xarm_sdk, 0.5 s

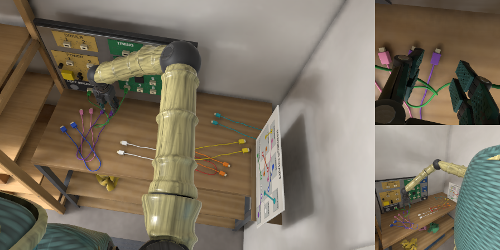R 841 -95 840, 6 -4 -100, -52 -85 0, 51. Camera 33 -214 1954, 49 -17 -85, -21 -98 8
arm.set_servo_cartesian([840.9, -95.0, 840.4, 179.8, -4.1, -31.3])
arm.set_gripper_position(384)

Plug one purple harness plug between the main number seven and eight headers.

arm.set_servo_cartesian([848.0, -97.6, 810.3, 180.0, -5.0, -31.3])
arm.set_gripper_position(209)
